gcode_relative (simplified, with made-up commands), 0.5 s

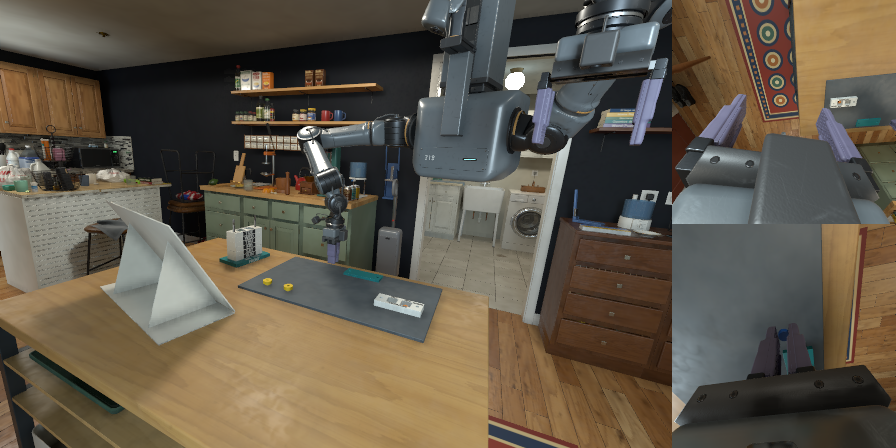R 316 -291 55, 0 0 -100, -95 -30 0, 14. L 542 374 470, 0 0 -100, 0 -100 0, 94. Base. Camera 1086 425 432, -72 -66 -23, -68 73 5

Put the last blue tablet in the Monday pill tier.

T1 G91 G1 X22.5 Y108.5 Z-0.1 A0.0 B0.0 C0.0 S13.0
